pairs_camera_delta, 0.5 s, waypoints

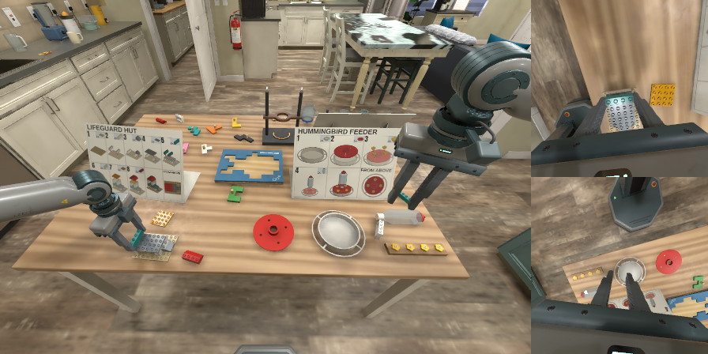R 302 50 461, 0 71 71, -91 -30 30, 30. L -443 208 714, 0 71 71, 10 -70 71, 63. Base. Head 0 45. Camera 709, 0 -71 -71

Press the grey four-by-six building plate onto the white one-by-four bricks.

R: position x=+1 y=+0 z=+0 | L: position x=-1 y=+3 z=+3 rotation rx=+0.0 ry=-0.4 rz=-0.3 grip=-10 | base forward=+0 left=-1 turn_left=+0.0
